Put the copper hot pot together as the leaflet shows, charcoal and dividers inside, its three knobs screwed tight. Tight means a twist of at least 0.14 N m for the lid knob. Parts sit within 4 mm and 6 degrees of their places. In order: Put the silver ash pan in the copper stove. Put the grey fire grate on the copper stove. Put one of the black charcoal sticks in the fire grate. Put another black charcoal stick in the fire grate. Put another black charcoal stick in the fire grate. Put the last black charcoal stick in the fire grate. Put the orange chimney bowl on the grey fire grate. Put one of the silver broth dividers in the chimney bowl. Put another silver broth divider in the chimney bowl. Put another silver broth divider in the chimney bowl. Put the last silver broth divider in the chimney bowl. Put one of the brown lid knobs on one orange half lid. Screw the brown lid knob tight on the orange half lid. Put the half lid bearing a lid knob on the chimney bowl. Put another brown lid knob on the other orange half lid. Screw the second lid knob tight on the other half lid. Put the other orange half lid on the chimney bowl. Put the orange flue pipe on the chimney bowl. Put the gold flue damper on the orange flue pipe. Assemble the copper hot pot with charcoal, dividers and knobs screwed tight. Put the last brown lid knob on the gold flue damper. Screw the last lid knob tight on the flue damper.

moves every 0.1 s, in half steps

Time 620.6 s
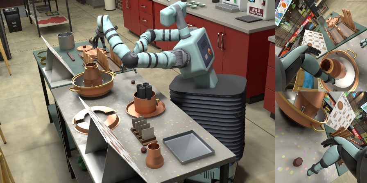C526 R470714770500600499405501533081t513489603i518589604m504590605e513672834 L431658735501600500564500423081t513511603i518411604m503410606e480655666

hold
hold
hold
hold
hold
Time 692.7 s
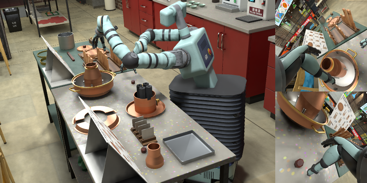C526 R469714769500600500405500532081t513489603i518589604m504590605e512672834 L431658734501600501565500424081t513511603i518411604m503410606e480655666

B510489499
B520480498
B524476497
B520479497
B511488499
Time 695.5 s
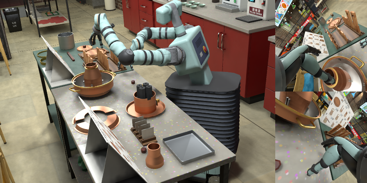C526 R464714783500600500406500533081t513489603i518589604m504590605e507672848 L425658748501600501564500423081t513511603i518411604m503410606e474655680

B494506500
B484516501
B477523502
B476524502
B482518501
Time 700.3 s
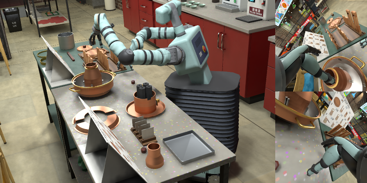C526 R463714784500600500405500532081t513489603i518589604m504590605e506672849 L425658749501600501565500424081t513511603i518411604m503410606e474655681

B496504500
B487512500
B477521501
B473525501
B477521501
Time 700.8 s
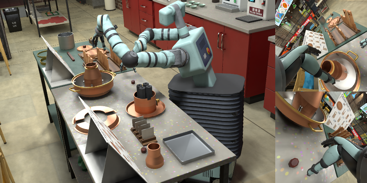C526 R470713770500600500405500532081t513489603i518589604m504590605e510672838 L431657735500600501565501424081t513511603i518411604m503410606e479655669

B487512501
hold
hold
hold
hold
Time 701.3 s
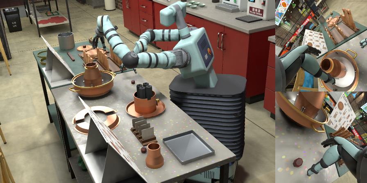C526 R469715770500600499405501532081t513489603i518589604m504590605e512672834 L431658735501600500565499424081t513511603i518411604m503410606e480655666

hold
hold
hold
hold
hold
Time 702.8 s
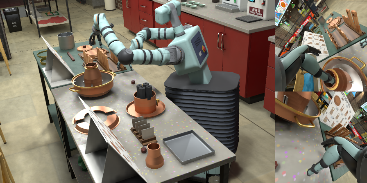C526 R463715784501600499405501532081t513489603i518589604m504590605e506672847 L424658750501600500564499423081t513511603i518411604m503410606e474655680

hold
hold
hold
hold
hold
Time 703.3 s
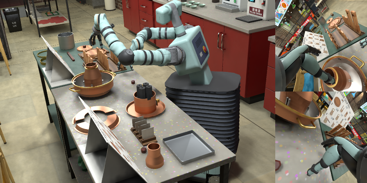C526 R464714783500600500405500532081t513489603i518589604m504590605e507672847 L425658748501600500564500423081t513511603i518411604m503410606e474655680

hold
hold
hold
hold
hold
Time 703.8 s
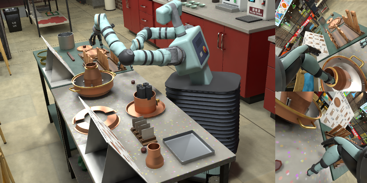C526 R464714783500600500405500532081t513489603i518589604m504590605e507672847 L425658747501600500564500424081t513511603i518411604m503410606e474655679

hold
hold
hold
hold
hold
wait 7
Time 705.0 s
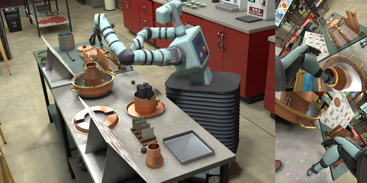C526 R464714783500600500405500532081t513489603i518589604m504590605e507672847 L425658747501600501564500423081t513511603i518411604m503410606e474655679

B499501500
B492508500
B482517500
B476523501
B477523501
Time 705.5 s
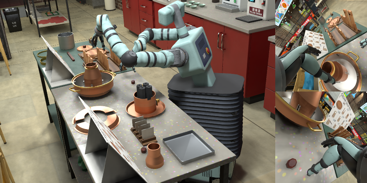C526 R469714772500600500405500532081t513489603i518589604m504590605e510672838 L430657736500600501565500424081t513511603i518411604m503410606e478655670

B485515500
hold
hold
hold
hold
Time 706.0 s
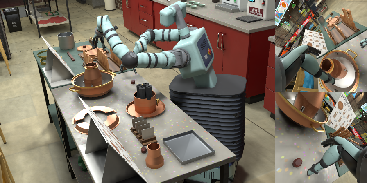C526 R469715771500600499405501532081t513489603i518589604m504590605e512673834 L430658736501600500564499424081t513511603i518411604m503410606e479655667

hold
hold
hold
hold
hold
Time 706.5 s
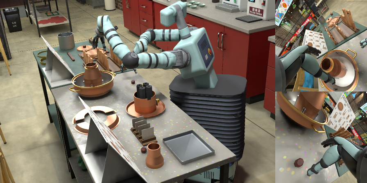C526 R469714769500600500405500532081t513489603i518589604m504590605e512672834 L431658734501600500564500424081t513511603i518411604m503410606e480655666

hold
hold
hold
hold
B506494500
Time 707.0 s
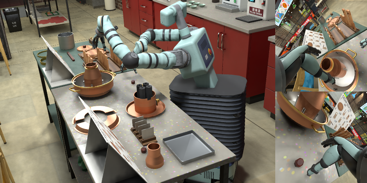C526 R470714769500600500405500532081t513489603i518589604m504590605e512672834 L431658734500600501564500424081t513511603i518411604m503410606e480655666

B517485501
B525478501
B525477500
B519482500
hold
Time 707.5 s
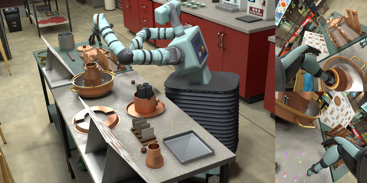C526 R462715785501600499405501532081t513489603i518589604m504590605e506672847 L423659750501600500565499424081t513511603i518411604m503410606e474655679

hold
hold
hold
hold
hold
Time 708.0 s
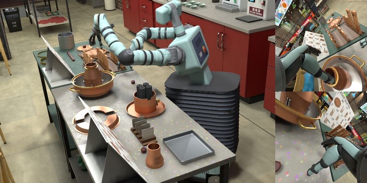C526 R463714783500600500405500532081t513489603i518589604m504590605e506672847 L424658748501600500565500424081t513511603i518411604m503410606e474655680

hold
hold
hold
hold
hold
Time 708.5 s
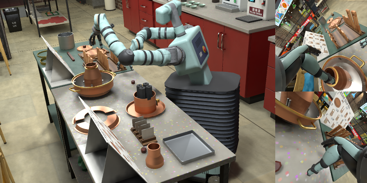C526 R463714783500600500405500532081t513489603i518589604m504590605e506672847 L425658747501600501565500424081t513511603i518411604m503410606e474655679

hold
hold
hold
hold
hold
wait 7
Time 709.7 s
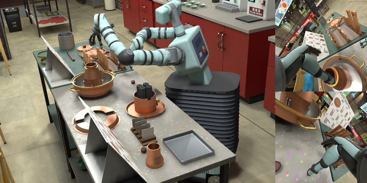C526 R463714783500600500405500532081t513489603i518589604m504590605e506672847 L425658747501600501565500424081t513511603i518411604m503410606e474655679

B498501500
B491508500
B481518501
B475523501
B477521501
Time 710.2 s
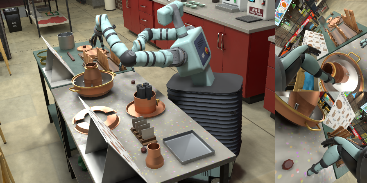C526 R467714774500600500405500532081t513489603i518589604m504590605e510672838 L429658738501600500565500424081t513511603i518411604m503410606e478655670

B486513500
hold
hold
hold
hold
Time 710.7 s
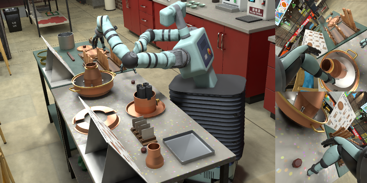C526 R469715771500600499405501532081t513489603i518589604m504590605e512673835 L430659736501600500565499424081t513511603i518411604m503410606e479655667

hold
hold
hold
hold
hold
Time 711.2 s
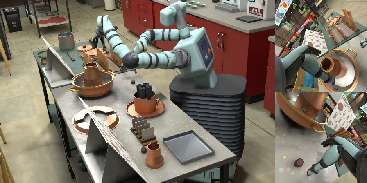C526 R469714769500600500405500532081t513489603i518589604m504590605e512672834 L431658734501600501565500424081t513511603i518411604m503410606e480655666

hold
hold
hold
hold
B504496500
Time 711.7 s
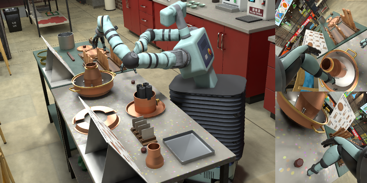C526 R469714769500600500405500532081t513489603i518589604m504590605e512672834 L431658734501600501565500424081t513511603i518411604m503410606e480655666

B513487500
B521479500
B523477499
B518483499
hold
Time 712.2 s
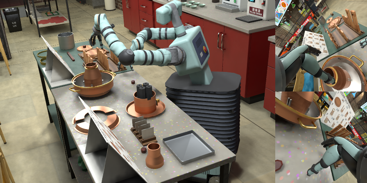C526 R463715784501600499405501532081t513489603i518589604m504590605e507672847 L425659749501600500565499424081t513511603i518411604m503410606e474655679

hold
hold
hold
hold
L498500511
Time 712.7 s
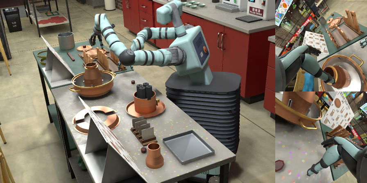C526 R464714782500600500405500532081t513489603i518589604m504590605e507672847 L425658746501600501565500424081t513511603i518411604m503410606e474655679

hold
hold
hold
hold
hold
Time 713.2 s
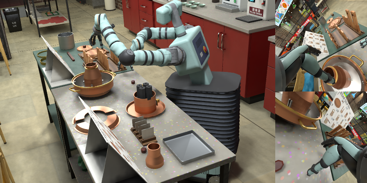C526 R464714782500600500405500532081t513489603i518589604m504590605e506672847 L426658746500600501565500424081t513511603i518411604m503410606e474655679

hold
hold
hold
hold
hold
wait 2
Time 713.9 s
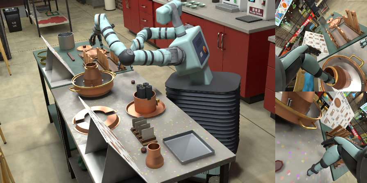C526 R464714782500600500405500532081t513489603i518589604m504590605e506672847 L425658747501600501565500424081t513511603i518411604m503410606e474655679

hold
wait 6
B496504500
B487514499
B480522499
B478524499
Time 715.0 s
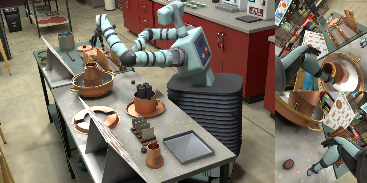C526 R467714774500600500405500532081t513489603i518589604m504590605e509672840 L429658738500600500564500424081t513511603i518411604m503410606e477655672

B484517500
hold
hold
hold
hold
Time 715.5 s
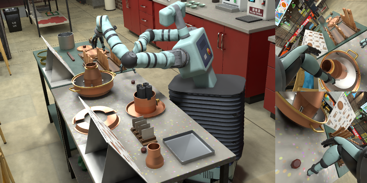C526 R468715771500600499405501532081t513489603i518589604m504590605e511673835 L429658736501600500564499423081t513511603i518411604m503410606e478655667

hold
hold
hold
hold
hold
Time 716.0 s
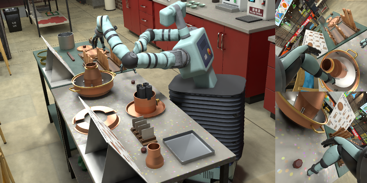C526 R469714770500600500405500532081t513489603i518589604m504590605e511672834 L430658735501600500564500424081t513511603i518411604m503410606e479655667

hold
hold
hold
hold
B504496500
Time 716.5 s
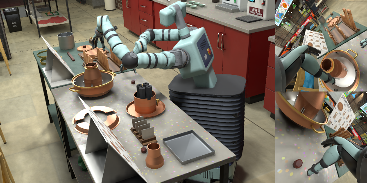C526 R469714770500600500405500532081t513489603i518589604m504590605e511672834 L430658735501600501564500424081t513511603i518411604m503410606e479655667

B513487499
B521479499
B523477499
B519481499
hold
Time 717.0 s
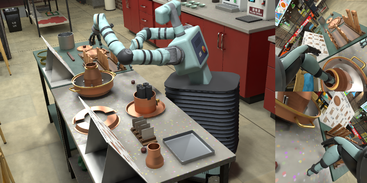C526 R463715785501600499405501533081t513489603i518589604m504590605e506672848 L424659751501600500564499423081t513511603i518411604m503410606e473655680

hold
hold
hold
hold
hold
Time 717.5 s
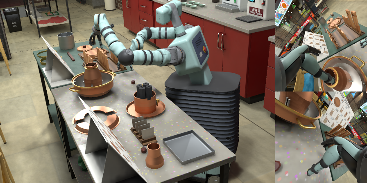C526 R463714783500600500405500533081t513489603i518589604m504590605e506672848 L424658748501600500564500423081t513511603i518411604m503410606e473655680

hold
hold
hold
hold
hold
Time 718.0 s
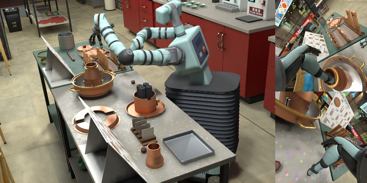C526 R463714783500600500405500533081t513489603i518589604m504590605e506672848 L425658748501600501564500423081t513511603i518411604m503410606e473655680

hold
hold
hold
hold
hold
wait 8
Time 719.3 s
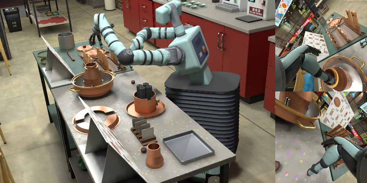C526 R463714783500600500405500533081t513489603i518589604m504590605e506672848 L425658748501600501564500423081t513511603i518411604m503410606e473655680

B497503500
B488511501
B478520502
B474525502
B479521502
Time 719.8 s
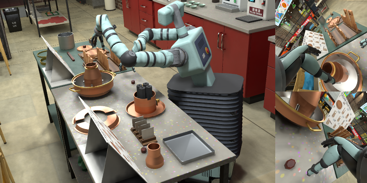C526 R468714772500600500405500532081t513489603i518589604m504590605e510672837 L430658737500600501565500424081t513511603i518411604m503410606e478655669

B489511502
hold
hold
hold
hold
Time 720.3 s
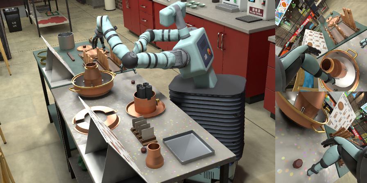C526 R469715770500600499405501532081t513489603i518589604m504590605e511672834 L430658735501600500565499424081t513511603i518411604m503410606e480655666

hold
hold
hold
hold
hold
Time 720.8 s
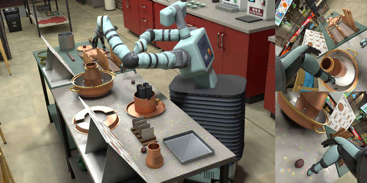C526 R469714768500600500405500532081t513489603i518589604m504590605e511672833 L431658733501600500565500424081t513511603i518411604m503410606e480655665

hold
hold
hold
hold
B506494500
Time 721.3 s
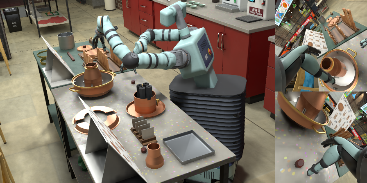C526 R469714768500600500405500532081t513489603i518589604m504590605e511672833 L431658733501600501565500424081t513511603i518411604m503410606e480655665

B516484499
B523476499
B524475499
B518482499
hold
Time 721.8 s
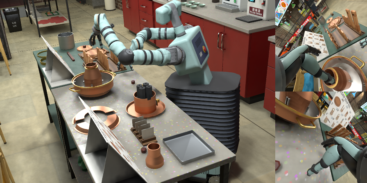C526 R463715785501600499405501532081t513489603i518589604m504590605e506672848 L424659750501600500564499424081t513511603i518411604m503410606e474655680

hold
hold
hold
hold
hold
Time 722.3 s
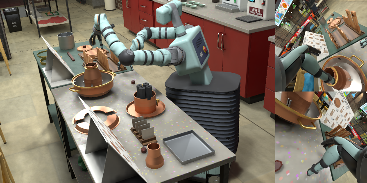C526 R464714783500600500405500532081t513489603i518589604m504590605e506672848 L425658748501600500565500424081t513511603i518411604m503410606e474655680

hold
hold
hold
hold
hold
